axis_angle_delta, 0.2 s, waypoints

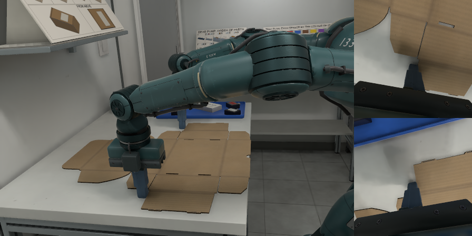R 573 -137 13, 2 7 -100, -100 -2 -2, 0. L 570 295 13, 1 -7 -100, -100 0 -1, 0. Base. Camera 321 901 387, 24 -92 -31, -97 -23 -8

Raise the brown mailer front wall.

right position: -1.8 0.1 -0.3; rotation: -0.02 1.00 0.00 0.8
left position: -1.8 0.1 -0.4; rotation: -0.16 0.99 0.05 0.7
